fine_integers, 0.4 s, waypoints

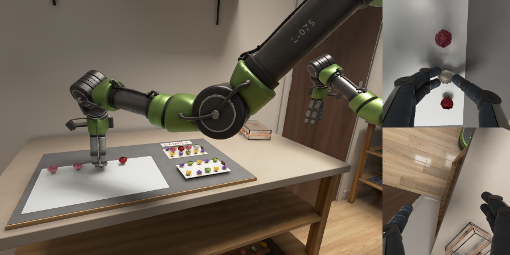R 559 -246 124, -1 0 -100, -42 91 0, 123, tips 0 -71 145, 12 70 146, -12 70 146. L 548 635 40, 0 0 -100, 100 -10 0, 19, tips 0 19 145, 12 -17 147, -12 -17 146. Base. Camera -140 607 337, 90 -35 -28, -35 -94 4
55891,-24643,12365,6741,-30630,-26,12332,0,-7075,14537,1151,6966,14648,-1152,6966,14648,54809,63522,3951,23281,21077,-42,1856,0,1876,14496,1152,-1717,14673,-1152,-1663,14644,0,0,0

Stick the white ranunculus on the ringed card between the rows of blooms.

55896,-24633,12370,6744,-30638,-47,12418,0,-7102,14528,1152,7042,14670,-1151,7042,14670,53959,60545,7751,23282,21077,-40,291,0,1513,14404,1152,-1413,14570,-1152,-1465,14661,-2,3,0
